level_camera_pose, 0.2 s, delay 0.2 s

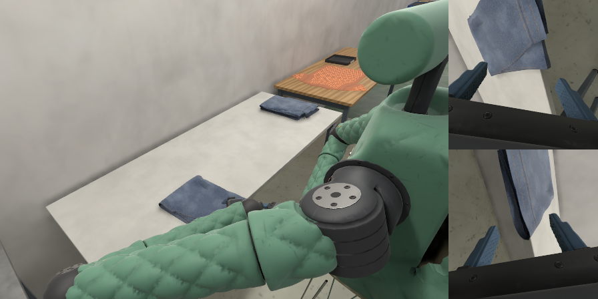R 112 903 823, -78 36 52, -27 -93 24, 76. L -27 799 715, -37 73 57, 10 64 -76, 103. Base. Camera 955, -3 56 83, 100 5 0
R528726456422536552473407524076 L493700429463573557510564424103 B500500500

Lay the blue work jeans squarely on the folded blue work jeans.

R526728455422535552474406523085 L494710428452561563521578441100
